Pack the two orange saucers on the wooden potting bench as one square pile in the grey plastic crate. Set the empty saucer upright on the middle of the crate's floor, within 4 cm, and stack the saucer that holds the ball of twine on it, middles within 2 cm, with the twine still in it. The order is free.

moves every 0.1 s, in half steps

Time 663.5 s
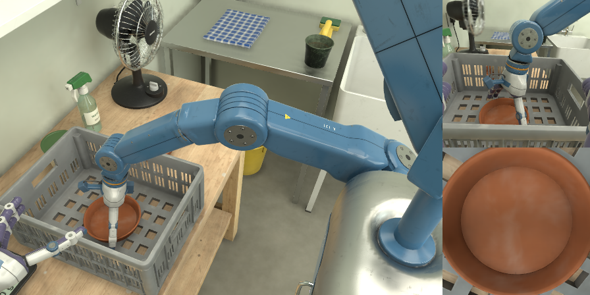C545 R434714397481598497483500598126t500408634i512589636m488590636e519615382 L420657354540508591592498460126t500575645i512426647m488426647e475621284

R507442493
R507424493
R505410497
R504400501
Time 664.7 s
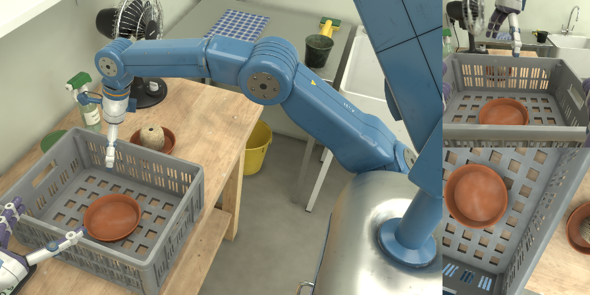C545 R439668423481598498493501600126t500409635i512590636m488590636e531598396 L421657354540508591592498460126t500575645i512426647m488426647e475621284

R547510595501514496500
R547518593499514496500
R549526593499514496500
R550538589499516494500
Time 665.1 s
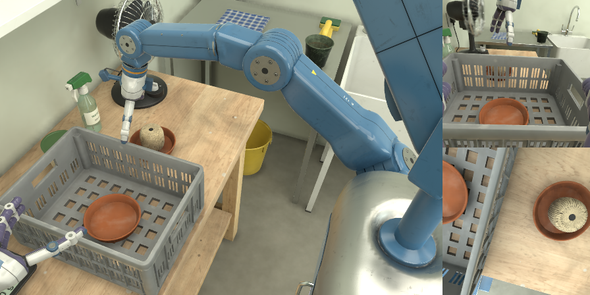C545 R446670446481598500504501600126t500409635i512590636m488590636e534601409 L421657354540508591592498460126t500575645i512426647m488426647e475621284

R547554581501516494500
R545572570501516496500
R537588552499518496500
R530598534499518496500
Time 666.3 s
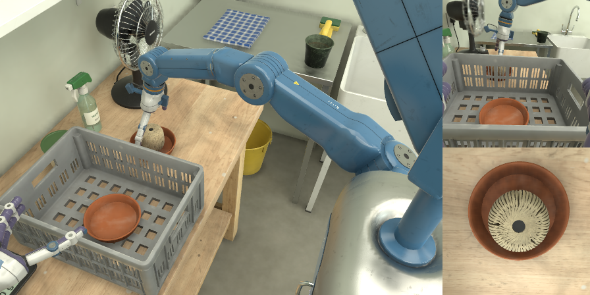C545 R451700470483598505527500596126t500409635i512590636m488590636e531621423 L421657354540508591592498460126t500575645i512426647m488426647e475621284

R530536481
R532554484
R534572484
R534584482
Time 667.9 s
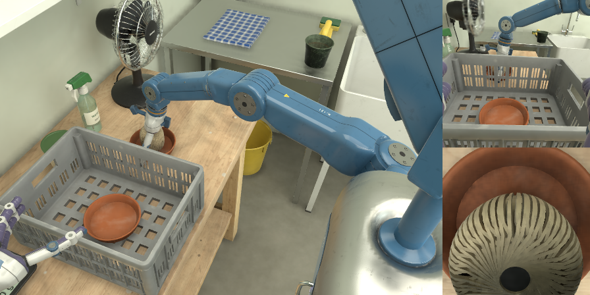C545 R451720471483598505527500596126t500412638i512586639m488587638e528633424 L421657354540508591592498460126t500575645i512426647m488426647e475621284

Rt500504503i500496503m500498502
Rt500504503i500495503m500498502
Rt500504503i500495503m500496503
Rt500501500i500495503m500496503
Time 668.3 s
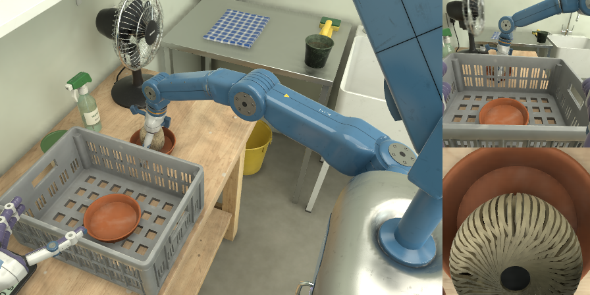C545 R451720471483598505527500596126t500416640i512583641m488584640e528633424 L421657354540508591592498460126t500575645i512426647m488426647e475621284

Rt500500499i500501500m500496503
Rt500502501i500499500m500499500
Rt500513506i500491504m500492503
Rt500526510i500481507m500483506
Rt500534510i500474508m500476508
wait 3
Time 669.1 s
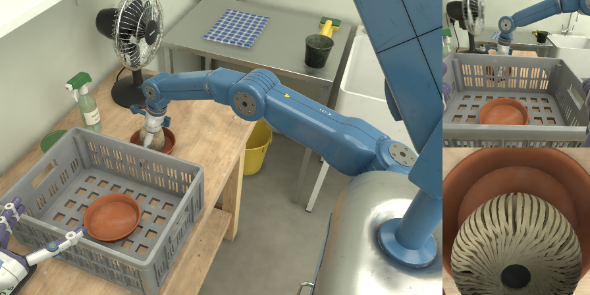C545 R451720471482598505527500596126t500420642i512580642m488581642e529633424 L421657354540508591592498460126t500575645i512426647m488426647e475621284

R535518478i500475508
R535514478
R535508478
R535502478
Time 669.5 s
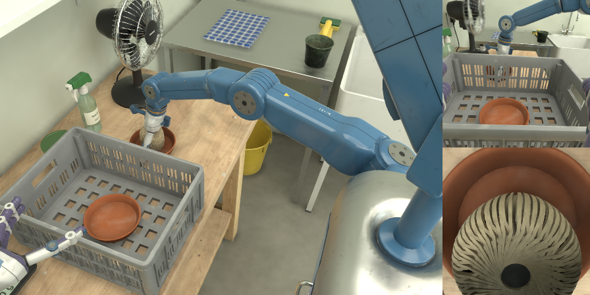C545 R451720471483598504527500596126t500420642i512580642m488581642e529633424 L420657355540508591592498460126t500575645i512426647m488426647e475621284

R535502478
hold
hold
hold
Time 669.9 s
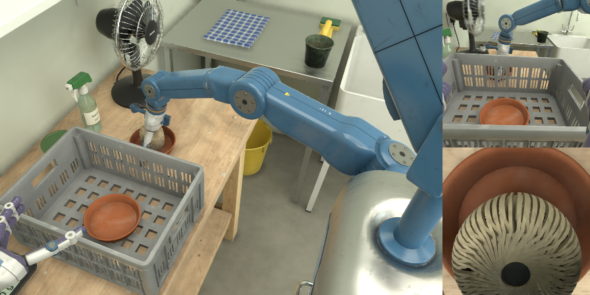C545 R451719471483598505528500596126t500420642i512580642m488581642e529632424 L420657355540508591592498460126t500575645i512426647m488426647e475621284

R533502478
R533492478
R533472478497500495500
R535462478
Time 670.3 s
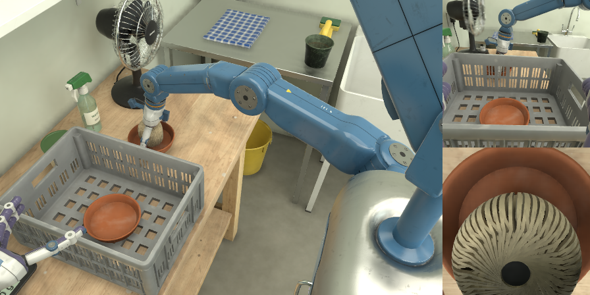C545 R450712471482598505527500596126t500420642i512580642m488581642e529629423 L420657355540508591592498460126t500575645i512426647m488426647e475621284

R537454477497498495500
R538450473495494493500
R534432472495492493500
R534426464495490493500
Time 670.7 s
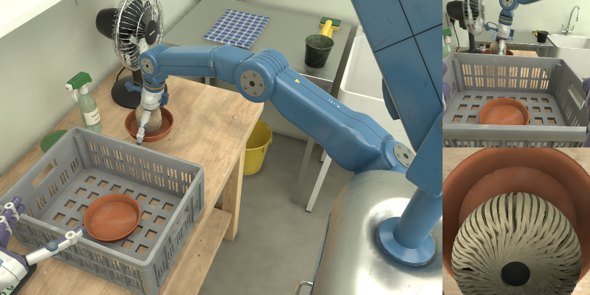C545 R450695470481598504523500597126t500420642i512581642m488581642e532619423 L420657355540508591592498460126t500575645i512426647m488426647e475621284

R532420453497486493500
R529422445495484493500
R520430429495484493500
R511448411495484493500i500473508
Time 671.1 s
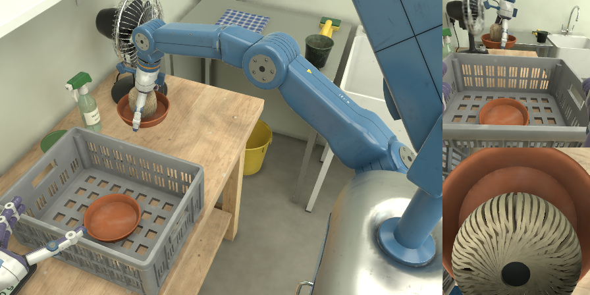C545 R449675461480598503511500599126t500420642i512581642m488581642e535607418 L421657355540508591592498460126t500575645i512426647m488426647e475621284

R502466396495484493500
R495480389497484493500
R492490386497484493500
R493498391497486495500
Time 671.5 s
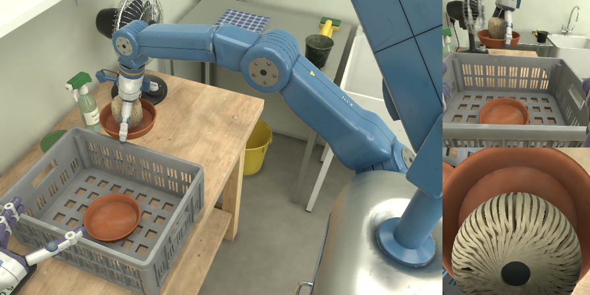C545 R442668439481598501500499600126t500420642i512580642m488581642e533600406 L420657354540508591592498460126t500575645i512426647m488426647e475621284

R495504393497488495500
R496508397497488495500
R497510410496490497500
R499514422498492498500
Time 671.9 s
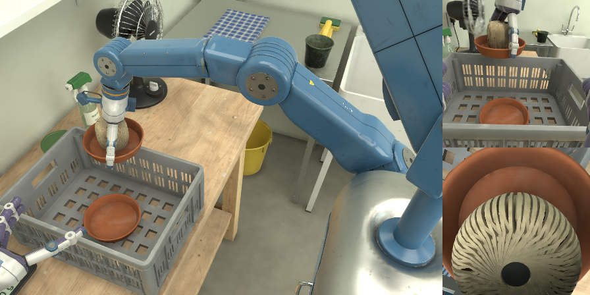C545 R437669420482598499491500600126t500420642i512580642m488581642e530598395 L420657354540508591592498460126t500575645i512426647m488426647e475621284

R504514438498494498500
R508512451498494498500
R512506472
R516504489
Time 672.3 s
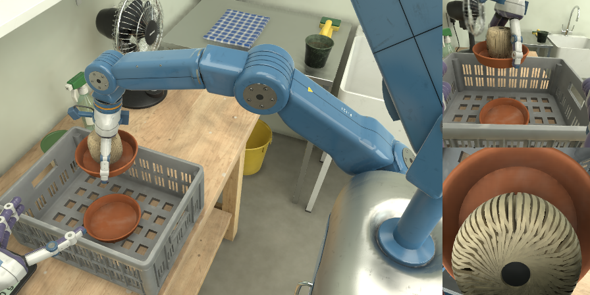C545 R435670412482598499488499599126t500420642i512580642m488581642e528599389 L420657354540508591592498460126t500575645i512426647m488426647e475621284

hold
hold
R518502493498500500500
Rt500530508i500472508
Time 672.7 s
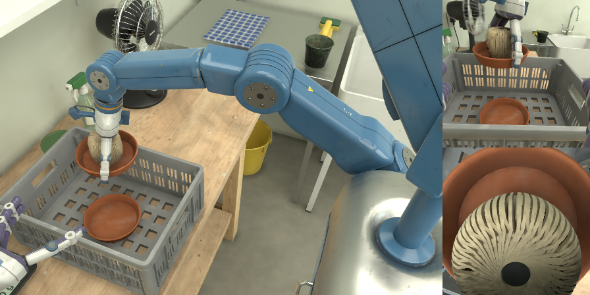C545 R435671412481598498488500599126t500420642i512580642m488581642e529599389 L420657355540508591592498460126t500575645i512426647m488426647e475621284

R515502487
R513508476500498498500
R508518461500496498500
R504526450498494498500
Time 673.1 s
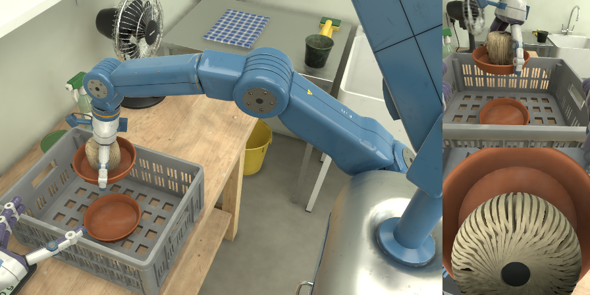C545 R434674407481598498486500599126t500420642i512580642m488581642e528599387 L420657355540508591592498460126t500575645i512426647m488426647e475621284

R503540444498494500500
R504558450500494502500
R506574458
R508578471500496502500
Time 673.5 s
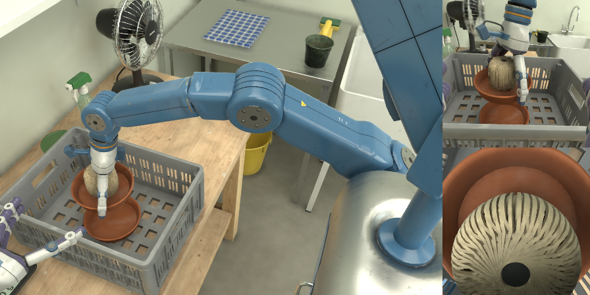C545 R433688398481598497483500599126t500420642i512580642m488581642e524603381 L420657354540508591592498460126t500575645i512426647m488426647e475621284

R510582482
R513578488
R512564492
R509550494
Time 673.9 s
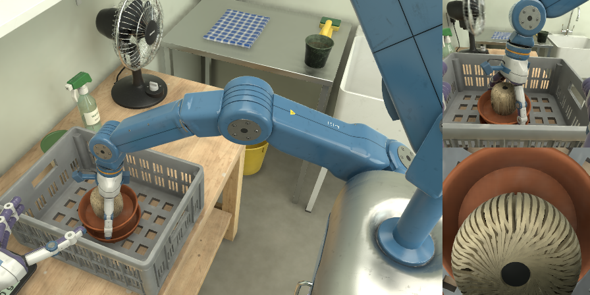C545 R433707396481598497482500598126t500420642i512580642m488581642e521611381 L420657354540508591592498460126t500575645i512426647m488426647e475621284

R509534496
R509518496
R509506496
hold
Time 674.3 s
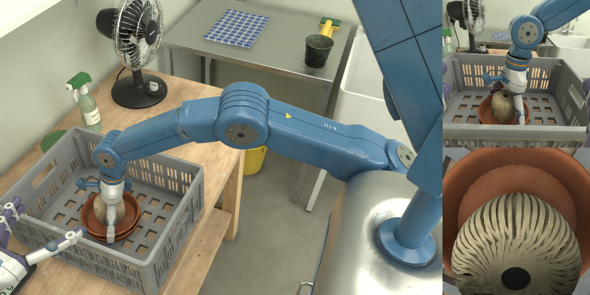C545 R433712397481598497482500598126t500419642i512580642m488580642e519614382 L420657354540508591592498460126t500575645i512426647m488426647e475621284

hold
hold
R507498493t500522507i500479507m500484506
Rt500507503i500493503m500495502
Rt500499499i500501499m500501499
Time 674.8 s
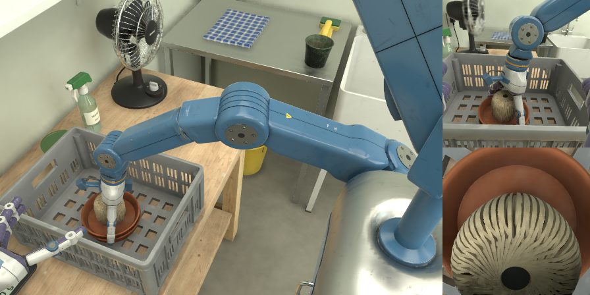C545 R433712397481598497483499598126t500419641i512580642m488581642e519614382 L421657354540508591592498460126t500575645i512426647m488426647e475621284

Rt500497498i500503498m500503498
Rt500496497i500505497m500505497
Rt500490492i500510493m500511493
Rt500491494m500511493
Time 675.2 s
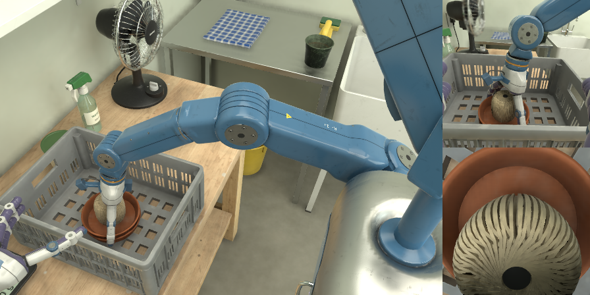C545 R433712396481598497483499598126t500414638i512586639m488586638e519614382 L421657354540508591592498460126t500575645i512426647m488426647e475621284

R507498495t500495497i500504497m500505497
R507496495m500499501
R507482495i500499501
R507464495
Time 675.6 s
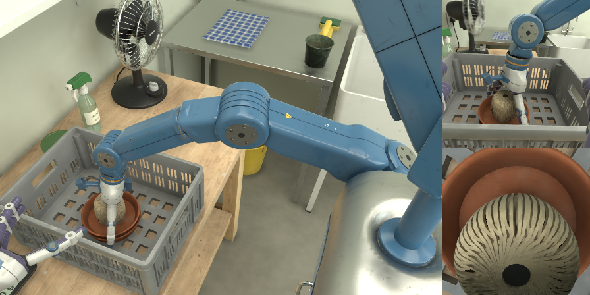C545 R433711396481598497483500598126t500409634i512590636m488591636e519614382 L420657354540508591592498460126t500575645i512426647m488426647e475621284

R507444495
R507428495
R507412495
R509404496
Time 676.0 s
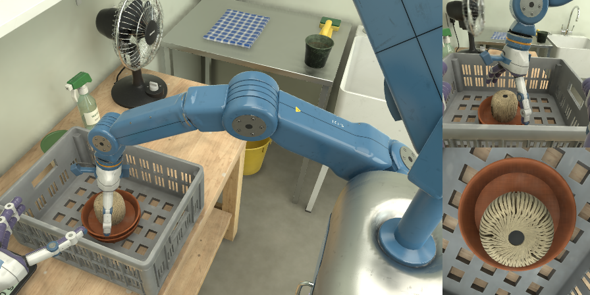C545 R433696397481598497483499598126t500409635i512590636m488590636e523606381 L421657354540508591592498460126t500575645i512426647m488426647e475621284

R511400496
R513410494
R513424494
R513436496
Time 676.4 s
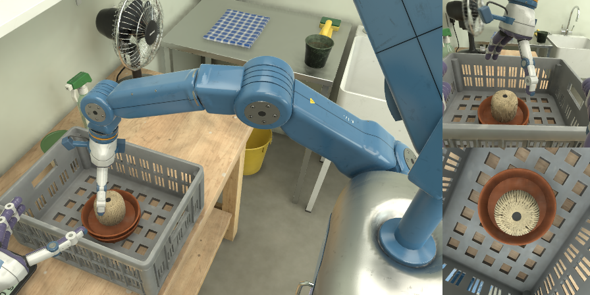C545 R434676396480598497483499598126t500409635i512590636m488590636e528599379 L421657354540508591592498460126t500575645i512426647m488426647e475621284

R511456496
R511472496
R511488496
hold
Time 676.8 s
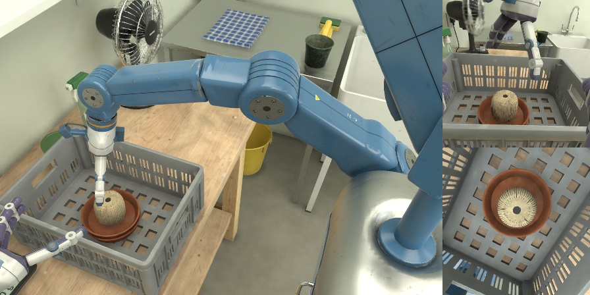C545 R435670397481598497483500598126t500409635i512590636m488590636e529596379 L421657354540508591592498460126t500575645i512426647m488426647e475621284

R507498495
hold
hold
hold
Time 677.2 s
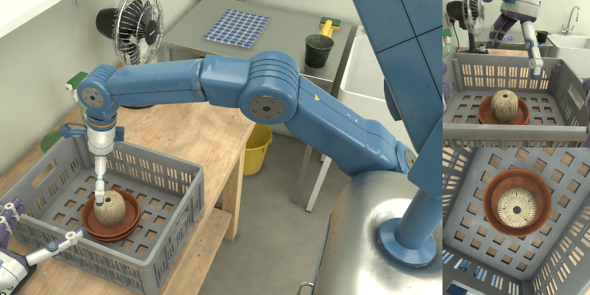C545 R435669397481598497483500598126t500409635i512590636m488590636e529597379 L421657354540508591592498460126t500575645i512426647m488426647e475621284

hold
hold
hold
hold
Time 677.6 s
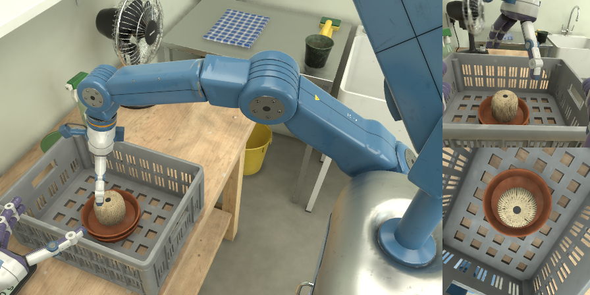C545 R435669397481598497483500598126t500409635i512590636m488590636e529597379 L421657354540508591592498460126t500575645i512426647m488426647e475621284

done
